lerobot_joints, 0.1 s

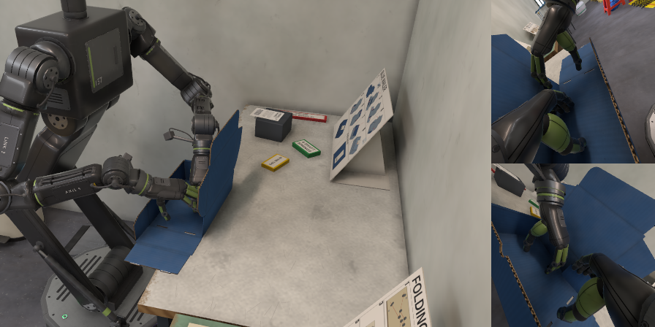R joints -12 31 -11 125 34 -48 -8, 397 -162 836, 28 17 -94, 80 50 33, 78, tips 15 0 124, 21 93 125, 4 93 125, -13 97 121, -27 92 108. L joints 39 20 -66 99 46 -61 -6, 393 -51 797, 0 1 -100, -34 94 1, 64, tips 15 -11 125, 21 -92 125, 4 -88 124, -12 -91 122, -28 -92 108. Torso joints 444. Base. Camera 849 -1096 1614, -25 82 -52, 95 31 4
{"right_j1.pos": -11.7, "right_j2.pos": 30.6, "right_j3.pos": -10.7, "right_j4.pos": 125.3, "right_j5.pos": 34.1, "right_j6.pos": -48.4, "right_j7.pos": -7.6, "right_grip.pos": 81, "right_thumb_x.pos": 15.4, "right_thumb_y.pos": 0.2, "right_thumb_z.pos": 124.1, "right_index_x.pos": 20.7, "right_index_y.pos": 93.4, "right_index_z.pos": 125.3, "right_middle_x.pos": 3.9, "right_middle_y.pos": 93.3, "right_middle_z.pos": 125.2, "right_ring_x.pos": -13.0, "right_ring_y.pos": 97.0, "right_ring_z.pos": 121.1, "right_little_x.pos": -26.6, "right_little_y.pos": 92.0, "right_little_z.pos": 108.1, "left_j1.pos": 39.0, "left_j2.pos": 19.9, "left_j3.pos": -66.1, "left_j4.pos": 98.8, "left_j5.pos": 46.5, "left_j6.pos": -61.0, "left_j7.pos": -5.7, "left_grip.pos": 67, "left_thumb_x.pos": 14.7, "left_thumb_y.pos": -10.8, "left_thumb_z.pos": 124.7, "left_index_x.pos": 20.9, "left_index_y.pos": -92.4, "left_index_z.pos": 124.8, "left_middle_x.pos": 3.6, "left_middle_y.pos": -87.5, "left_middle_z.pos": 124.2, "left_ring_x.pos": -12.4, "left_ring_y.pos": -91.0, "left_ring_z.pos": 121.7, "left_little_x.pos": -27.6, "left_little_y.pos": -91.6, "left_little_z.pos": 108.4, "t1.pos": 444.4, "forward.pos": 0.0, "left.pos": 0.0, "turn_left.pos": 0.0}

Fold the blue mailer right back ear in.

{"right_j1.pos": -10.1, "right_j2.pos": 40.8, "right_j3.pos": -6.7, "right_j4.pos": 130.5, "right_j5.pos": 45.7, "right_j6.pos": -59.0, "right_j7.pos": -8.1, "right_grip.pos": 81, "right_thumb_x.pos": 15.5, "right_thumb_y.pos": 0.1, "right_thumb_z.pos": 124.1, "right_index_x.pos": 20.8, "right_index_y.pos": 93.2, "right_index_z.pos": 124.9, "right_middle_x.pos": 3.9, "right_middle_y.pos": 93.0, "right_middle_z.pos": 125.4, "right_ring_x.pos": -13.9, "right_ring_y.pos": 100.2, "right_ring_z.pos": 120.7, "right_little_x.pos": -27.6, "right_little_y.pos": 95.0, "right_little_z.pos": 106.6, "left_j1.pos": 39.3, "left_j2.pos": 20.2, "left_j3.pos": -67.7, "left_j4.pos": 97.5, "left_j5.pos": 46.7, "left_j6.pos": -60.5, "left_j7.pos": -5.6, "left_grip.pos": 73, "left_thumb_x.pos": 14.6, "left_thumb_y.pos": -4.3, "left_thumb_z.pos": 124.7, "left_index_x.pos": 20.8, "left_index_y.pos": -89.3, "left_index_z.pos": 125.1, "left_middle_x.pos": 3.6, "left_middle_y.pos": -90.1, "left_middle_z.pos": 125.4, "left_ring_x.pos": -12.4, "left_ring_y.pos": -91.2, "left_ring_z.pos": 121.7, "left_little_x.pos": -27.5, "left_little_y.pos": -91.8, "left_little_z.pos": 108.1, "t1.pos": 444.3, "forward.pos": 0.0, "left.pos": 0.0, "turn_left.pos": 0.0}
